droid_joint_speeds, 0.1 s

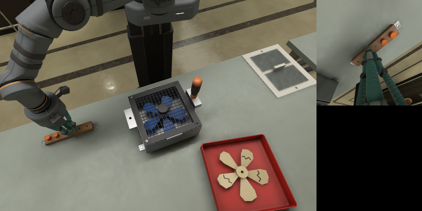R joints -6 64 73 58 -15 58 -84, 477 -393 34, 0 0 -100, 19 -98 0, 20. Torso joints 873. Base. Camera 807 -63 687, -50 4 -86, 15 99 -4

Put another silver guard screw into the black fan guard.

[0.03, -0.04, 0.02, -0.02, -0.01, 0.01, 0.01, 0.84, 0.000, 0.000, 0.000, 0.00]
